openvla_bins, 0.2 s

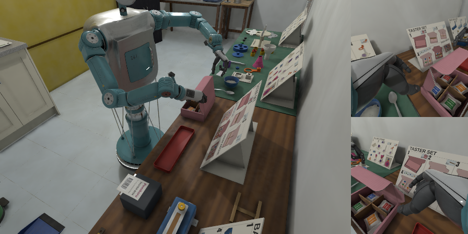R 108 -82 1013, 23 26 94, 96 8 -26, 43, tips 15 7 124, 15 86 125, 6 43 74. L 256 -265 1221, -31 94 17, -75 -35 57, 28, tips 15 -17 125, 15 -77 125, 6 -43 74. Base. Camera 772, -2 -76 -65

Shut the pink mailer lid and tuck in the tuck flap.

128 128 128 128 128 128 113 128 128 128 128 128 128 128 128 128 128 128 128 128 128 128 75 128 128 128 128 128 128 128 128 128 128 128 128
